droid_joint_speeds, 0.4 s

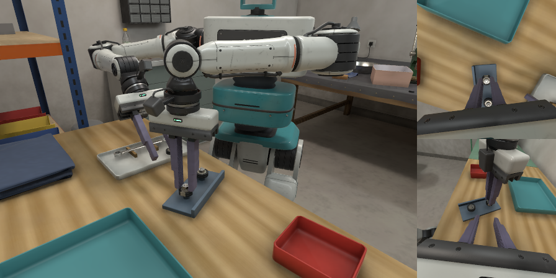R joints 68 69 -73 127 -98 43 -1, 459 -126 875, 41 62 -67, 84 -55 0, 42. L joints 94 -1 -94 59 -85 89 61, 527 -36 848, 1 0 -100, 2 -100 0, 20. Torso joints 264. Base. Camera 964 186 1175, -85 -33 -42, -36 93 0

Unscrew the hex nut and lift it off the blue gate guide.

[0.00, 0.00, 0.00, 0.00, 0.00, 0.00, 0.00, 0.67, -0.02, 0.00, 0.04, 0.00, -0.05, 0.03, -2.19, 0.84, 0.000, 0.000, 0.000, 0.000]
